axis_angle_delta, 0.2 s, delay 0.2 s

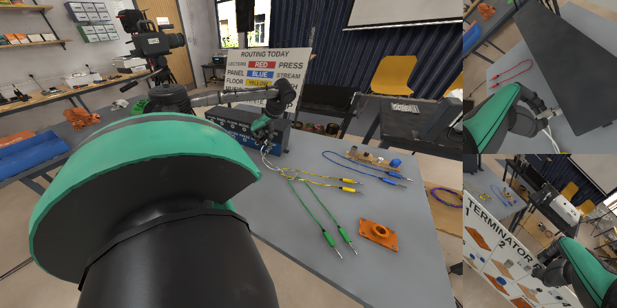R 582 -330 372, -6 0 -100, 71 70 -4, 0, tips 16 40 125, 21 53 126, 5 51 123, -12 48 122, -27 48 108. L 365 535 105, 16 -17 -97, 58 -78 23, 9, tips 14 -34 125, 23 -58 126, 6 -59 126, -10 -43 56, -22 -42 51. Base. Head 69 37. Camera 72 81 480, 23 74 -63, 93 -36 -9

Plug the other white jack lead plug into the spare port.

right position: 0.0 0.0 0.1; thumb: 0.1 3.4 -1.7; index: -0.2 -2.4 -1.2; middle: 0.0 -0.7 -0.4; ring: 0.1 -0.4 -0.2; little: 0.0 0.0 0.1
left position: 0.8 0.6 0.0; rotation: 0.00 0.02 1.00 0.5; gripper: 0.0; thumb: 0.3 -2.0 -0.7; index: -0.2 1.2 -0.4; middle: 0.0 0.9 -0.4; ring: 0.0 0.0 0.0; little: 0.0 0.0 0.0
base: 0.0 0.0 0.0
head: -0.1 0.0
